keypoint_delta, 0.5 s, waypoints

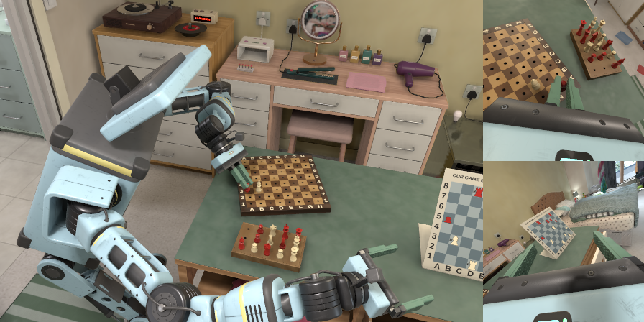R 357 680 527, 93 8 35, 34 15 -93, 110. L 35 832 984, 58 64 -50, -65 0 -76, 12. Base. Camera 1848, 1 60 80, 100 -2 0

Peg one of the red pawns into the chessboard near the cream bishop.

R500500500 L503512595509500509494500492
